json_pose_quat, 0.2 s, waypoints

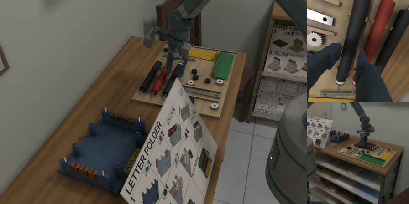R 618 -271 56, 17 0 -99, 99 3 17, 35. Base. Camera 275 760 816, 29 -70 -65, -93 -36 -3
{"arm": {"position": [0.618, -0.271, 0.056], "rotation": [0.059, 0.693, 0.716, 0.059], "gripper": 0.035}, "base": [0.000, 0.000, 0.000]}

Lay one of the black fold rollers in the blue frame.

{"arm": {"position": [0.619, -0.269, 0.055]}}
